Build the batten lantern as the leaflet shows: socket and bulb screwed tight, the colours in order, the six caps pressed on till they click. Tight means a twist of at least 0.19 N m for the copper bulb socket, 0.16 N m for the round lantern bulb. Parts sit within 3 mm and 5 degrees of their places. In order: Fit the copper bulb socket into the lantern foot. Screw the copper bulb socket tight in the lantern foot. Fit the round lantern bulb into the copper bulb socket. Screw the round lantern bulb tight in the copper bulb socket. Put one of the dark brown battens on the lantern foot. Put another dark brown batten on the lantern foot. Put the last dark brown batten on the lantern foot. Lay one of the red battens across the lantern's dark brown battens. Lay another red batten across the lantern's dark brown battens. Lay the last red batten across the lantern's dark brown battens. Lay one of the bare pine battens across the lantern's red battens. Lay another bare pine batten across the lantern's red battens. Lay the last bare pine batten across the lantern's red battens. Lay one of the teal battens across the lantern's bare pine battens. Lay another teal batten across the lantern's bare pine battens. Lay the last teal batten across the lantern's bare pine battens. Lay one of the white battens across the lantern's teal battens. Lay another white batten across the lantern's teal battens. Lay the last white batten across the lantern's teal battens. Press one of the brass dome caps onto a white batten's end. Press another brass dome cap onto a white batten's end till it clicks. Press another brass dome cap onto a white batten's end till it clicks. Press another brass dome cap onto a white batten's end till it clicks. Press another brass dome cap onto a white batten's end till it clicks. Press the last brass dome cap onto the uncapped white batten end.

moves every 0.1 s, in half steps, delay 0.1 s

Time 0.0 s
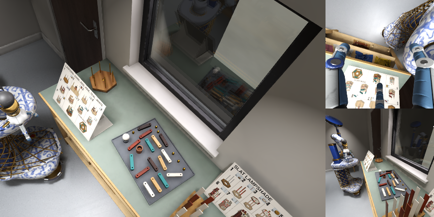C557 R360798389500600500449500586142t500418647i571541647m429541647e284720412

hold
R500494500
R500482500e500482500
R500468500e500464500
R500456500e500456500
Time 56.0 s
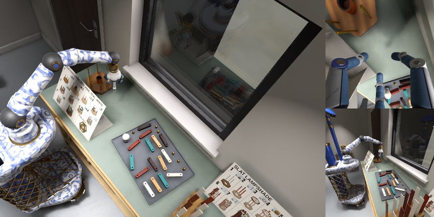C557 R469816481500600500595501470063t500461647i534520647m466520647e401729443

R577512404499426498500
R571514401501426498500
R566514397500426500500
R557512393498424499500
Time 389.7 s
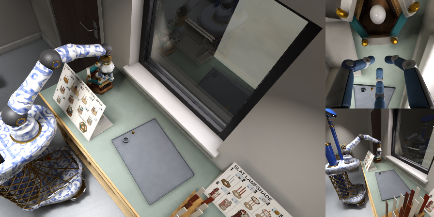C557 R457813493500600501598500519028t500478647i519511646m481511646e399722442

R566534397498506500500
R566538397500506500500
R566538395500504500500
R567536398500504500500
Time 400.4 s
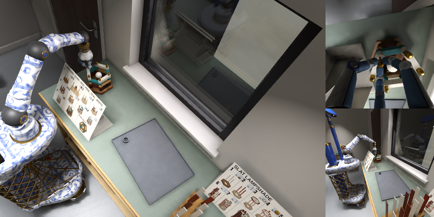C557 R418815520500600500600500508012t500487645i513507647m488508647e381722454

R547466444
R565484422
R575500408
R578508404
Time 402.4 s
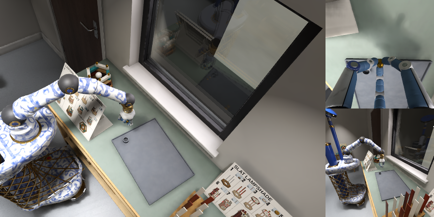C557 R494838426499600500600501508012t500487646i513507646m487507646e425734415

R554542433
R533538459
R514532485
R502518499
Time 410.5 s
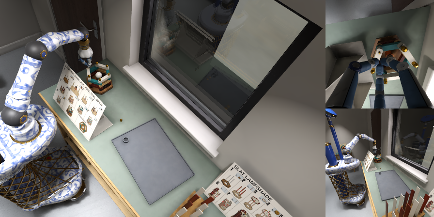C557 R419810520501600499600499508006t500489646i509505647m490506647e380721453

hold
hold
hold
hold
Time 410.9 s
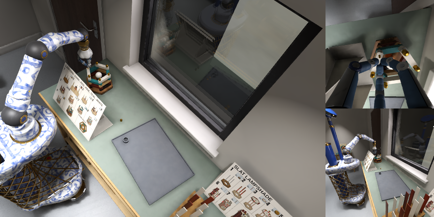C557 R418812521501600500600499508006t500489646i509505647m490506647e380722454

hold
R509490488t500494500i505503500m495503500
R522482471t500489500i510506500m491505500
R544488441
R563500417
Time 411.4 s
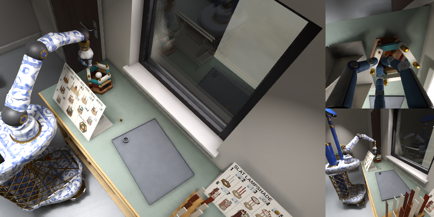C557 R420810518501600500600499508015t500484646i513507646m487508647e381720451

R572508403
R575510401
R574518403
R571532407
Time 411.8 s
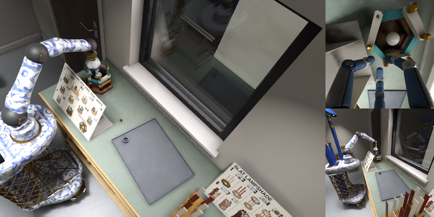C557 R435812497501600500600499508027t500478646i519511647m482511647e386714442

R566548412
R563564417
R559576424
R553584431
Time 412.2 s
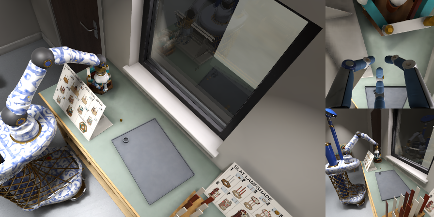C557 R450822478500600500600500508028t500478646i519511647m481511647e395715436

R544584439
R537576452
R521558472
R507540489
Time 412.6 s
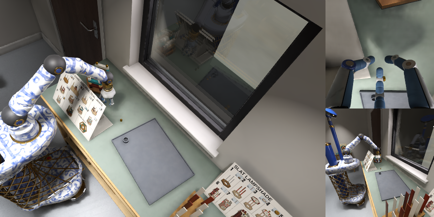C557 R460840464500600500600500508028t500478646i519511647m481511647e407723435

R500520498
hold
hold
hold
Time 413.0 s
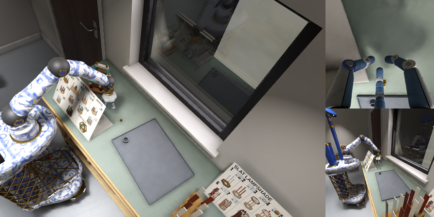C557 R461846463500600500600500508028t500478646i519511647m481511647e409726435

B500497500
B500488500
B500475500
B500464500
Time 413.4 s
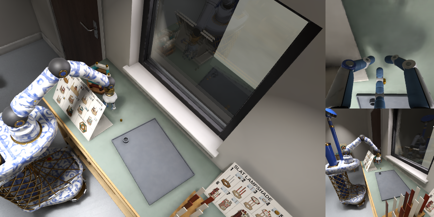C557 R463845460501600500600499508028t500478646i519511647m481511647e410726434

B499458501
B499456501
B500459500
B500467500
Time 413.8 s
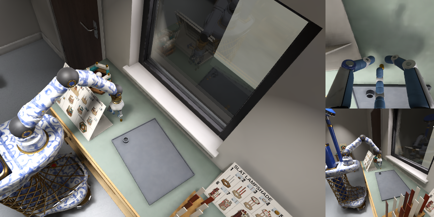C557 R476845447500600500600500508028t500478646i519511647m481511647e422726421

B500478500
hold
hold
hold
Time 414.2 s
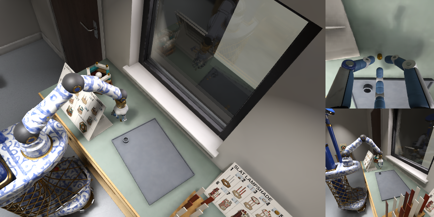C557 R481845441500600500600500508028t500478646i519511647m481511647e429726414

hold
hold
hold
hold
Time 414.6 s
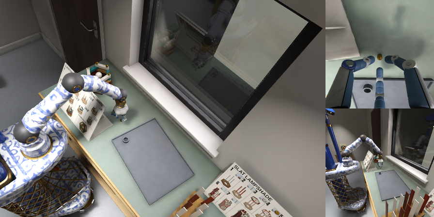C557 R481845441500600500600500508028t500478646i519511647m481511647e429726414

hold
R501514496t500503500i497498500m502499500
R501528494t500503499i496498498m505497498
R501534496t500502500i498499500m502499500
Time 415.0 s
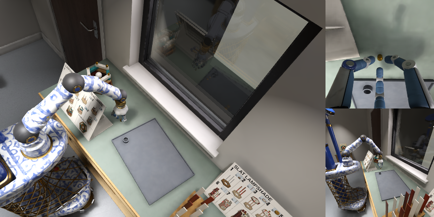C557 R481848441500600500600500508025t500480646i518510647m482510647e430726414

R500530498t500502500i497499499m503498499
R500522500t500504499i494497498m506497498
R500510500t500501500i499500500m501499500
R500504500t500499501i502501501m498501501
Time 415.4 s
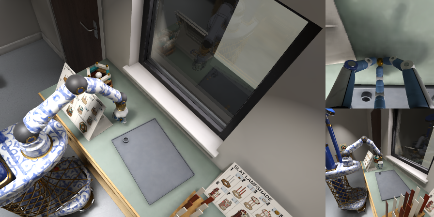C557 R481853441500600500600500508016t500483646i514508645m487507645e432730415

Rt500498501
hold
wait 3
R500500498
hold
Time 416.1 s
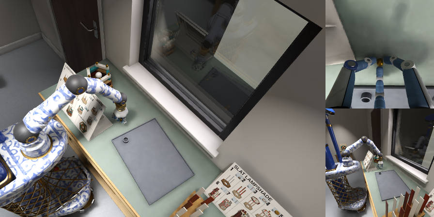C557 R481854441500600500600500508021t500481647i516510646m484509647e432730415

hold
hold
Rt500505500i496498500m504498500
hold
Rt500505500i496497500m505497500
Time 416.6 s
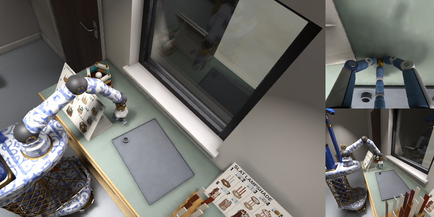C557 R481854441500600500600500508018t500484647i515509647m486508647e432730415

Rt500504500i496497500m504498500
Rt500502498i497498498m503498498
Rt500506497i493496496m507496496
Rt500507496i492495495m508495495
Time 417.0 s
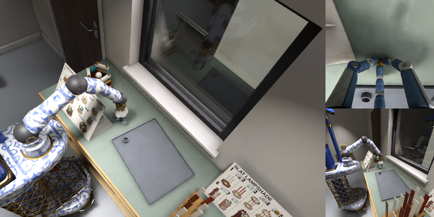C557 R481854441500600500600500508013t500486647i513508647m488507647e432730415

hold
Rt500506497m507496496
hold
hold
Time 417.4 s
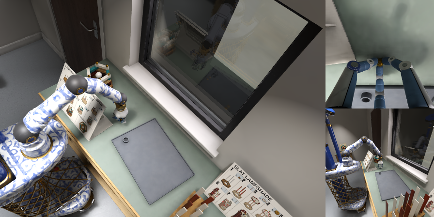C557 R481854441500600500600500508011t500487646i513508646m489506646e432731415

hold
R498476501
R492452506
R477436527
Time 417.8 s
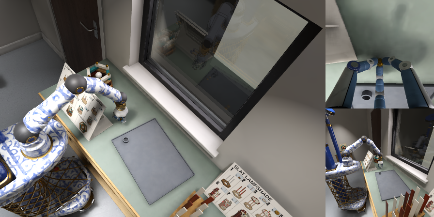C557 R481850441500600500600500508011t500487646i513508646m489506646e432729415

R458428551
R442428572500500502500
R433432582
R431434585
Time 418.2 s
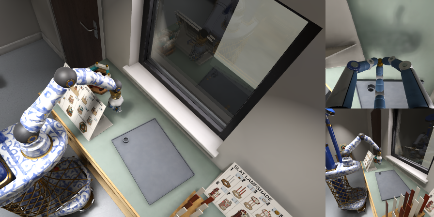C557 R471835453500600500600500508011t500487646i513508646m489506646e422720417

R428434587
R428436587
R428438587
R428442589
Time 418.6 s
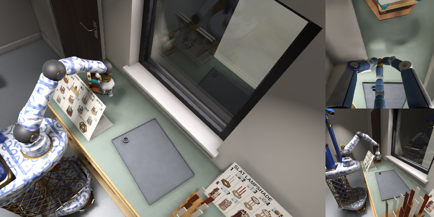C557 R456821473500600500600500508011t500487646i513508646m489506646e409716421

R427450593
R424462594
R421472597
R419482599
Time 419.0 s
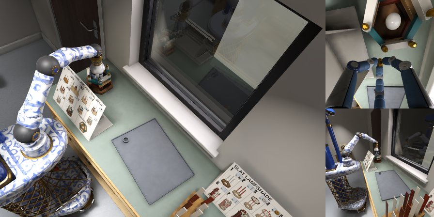C557 R439811494500600500600500508011t500487646i513508646m489506646e401717428

R419490597
R425494592
R433498582t500505498m507498497
R457512553
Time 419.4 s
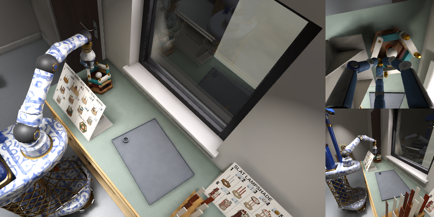C557 R422808515500600499600500508011t500487646i513508646m489506646e394727439

R479524524
R494516507
R500504502
hold
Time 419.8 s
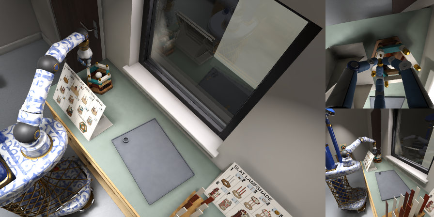C557 R418812520500600500600500508011t500487646i513508646m489506646e392734444

hold
R502512500
R503524503
R501524502
R500516500
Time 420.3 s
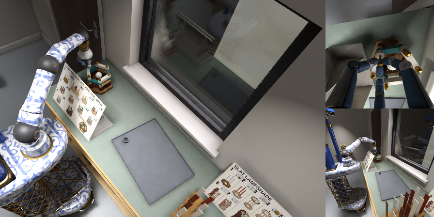C557 R418814520500600500600500508011t500487646i513507646m489506646e393735445

R500512498
R500512500
R500508500
hold
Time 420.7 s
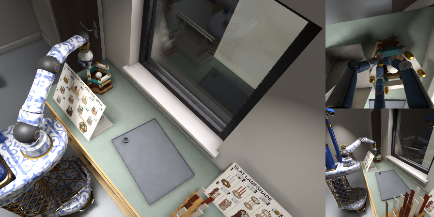C557 R418818520500600500600500508011t500487646i513508646m489507646e393736445

hold
R500502500t500507497i489494494m509495495
R500504500t500513493i482490488m517491489
R500508500t500517490i476487483m522488485
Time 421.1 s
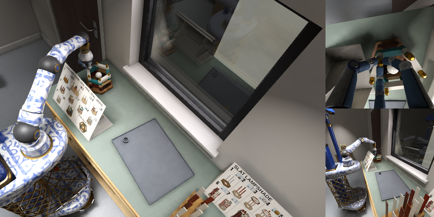C557 R418818520500600500600500508011t500487646i513508646m489507646e393737445

R500512500
R500516500t500517490i476486483m523488484
R500520498t500517490i476485482m524488483
Rt500518490
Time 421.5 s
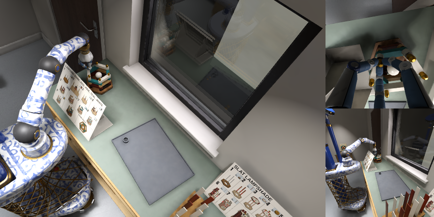C557 R418820521500600500600500508009t500488645i512508645m489505645e393737446

R502512500m524490485
Rm524491485
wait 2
R502500500t500513493i482488488m519495490
R500490500t500510495i486491492m515497493
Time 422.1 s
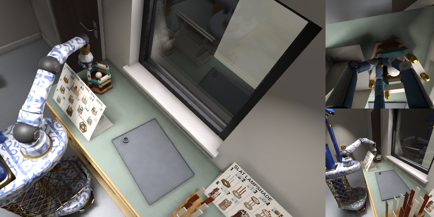C557 R418821520500600500600500508008t500489645i512507645m490504645e393737446

R500482500t500507497i489492494m512499495
R502476500t500505497i491493495m509500496
Rt500504498i492494496m507500497
R500496500t500503499i493496496m506500498
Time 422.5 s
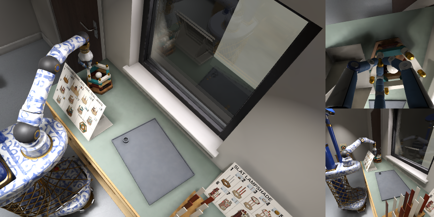C557 R418817520500600500600500508010t500488646i513507646m490506646e393736445

Rt500503499m504500498
Rt500502499i493497497m503500499
R500496498i494497497
R502480499
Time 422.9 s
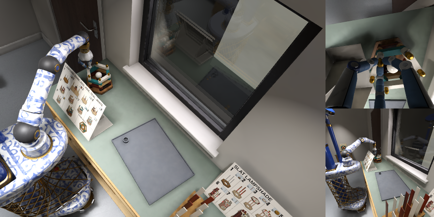C557 R418817520500600500600500508011t500487646i513507646m489507646e393736445

R506464493
R524460469t500501500i495498498m502500500
R545466444m502500499
R563480423
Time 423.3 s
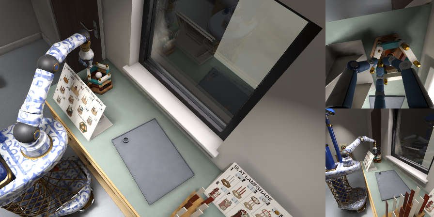C557 R422810516500600500600500508012t500487646i513508646m489507646e394732442

R575498410t500502499i494497497m504499498
R579510403t500503499i493497497
R579514403
R578518404m504498498
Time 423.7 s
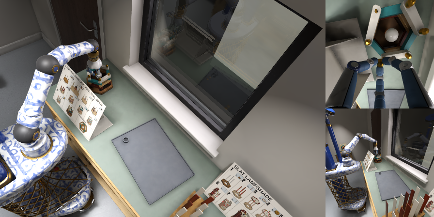C557 R438810496500600501600500508012t500487646i513508646m488507646e399719431

R578524404i494497497
R578530406
R578534406
R575538408
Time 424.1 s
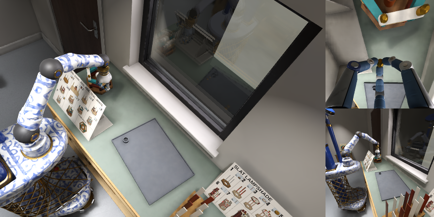C557 R455816475500600501600500508012t500487647i512508646m488507646e406715422

R575540408
R575542410
R575540410
R575540408
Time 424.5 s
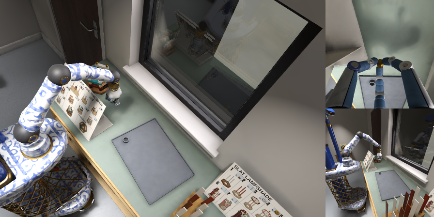C557 R472825454500600500600500508012t500487647i512508646m488507646e416716416

R575542408
R575542408
R575540408
R575540408
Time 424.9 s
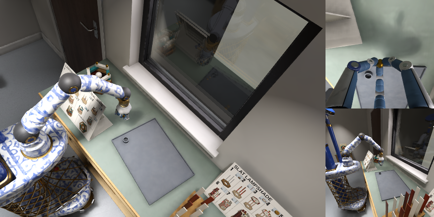C557 R488835433499600500600501508012t500487647i512508646m488507646e428721409

R573540409
R567542418
R555544431
R531540458
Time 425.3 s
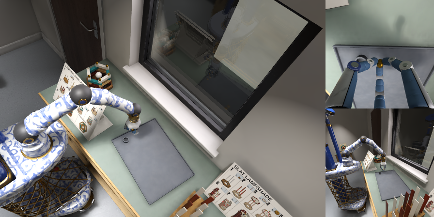C557 R503844415499600500600501508012t500487647i512508646m488507646e440729401

R512532485t500504498i495496498m505500499
R502516499
R500504500
hold
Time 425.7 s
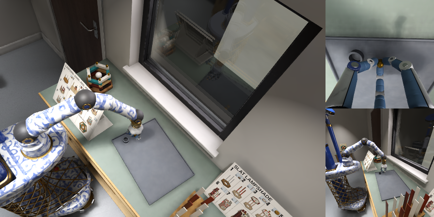C557 R506850411499600500600501508012t500487646i513508646m489507647e445735398

hold
R500506500
R500510500
R500512500
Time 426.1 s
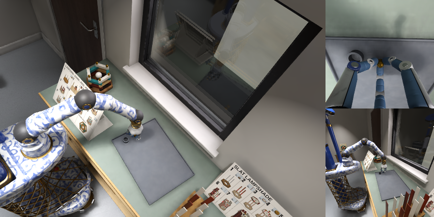C557 R506851411500600500600500508012t500487646i513508646m489508647e445735398

R500512502
Rm504498497
hold
hold
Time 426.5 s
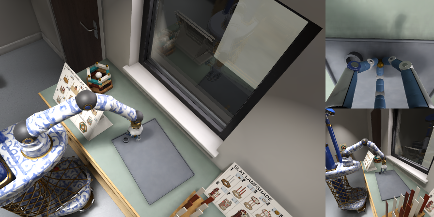C557 R506853411500600500600500508011t500487646i513508646m489507646e446737399

hold
Rt500501499i497498498m502499499
Rt500501500i500500501m500500501
Rt500499500i501501500m499501500
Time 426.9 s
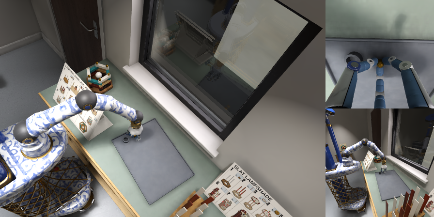C557 R506853411500600500600500508012t500487646i513508646m489507646e445737399

Rt500498500i502501500m499501500
Ri502501499m498501499
Rt500497500m498501500
Rt500498500
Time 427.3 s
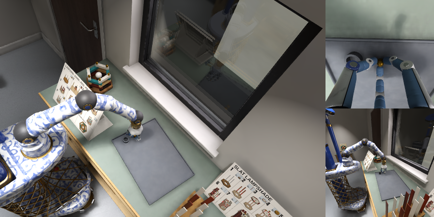C557 R506853411500600500600500508016t500485646i515509646m487508646e445737399

Rt500498500m498501500
Rt500498500
Rm498500500
Rm499500501
hold
hold
Rt500498500i502501500m498501500
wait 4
Rt500505500i496497500m504498500
R501498502i492495500
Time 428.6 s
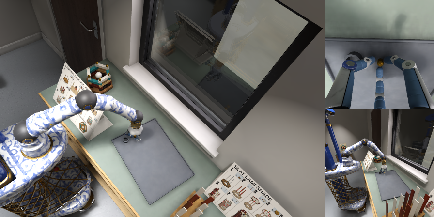C557 R506853411500600500600500508025t500480647i517511646m482510647e445737399

Rt500505500i495497500m504498500
Rt500505500i496498500m505497500
Rt500505500i497498500
Rt500502499i498498499m502499499
